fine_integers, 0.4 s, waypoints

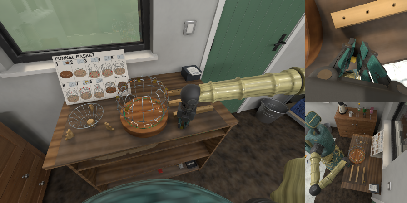R 520 -241 883, 11 -5 -99, -42 -91 0, 16. Base. Head -9 44. Camera 131 -14 1459, 71 -11 -70, -16 -99 0
52042,-24090,88296,30410,-6716,1801,1567,0,0,0,-1591,7740

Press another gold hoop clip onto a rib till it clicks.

52090,-24059,89059,30407,-6711,1815,48,-12,4,0,-1586,7740
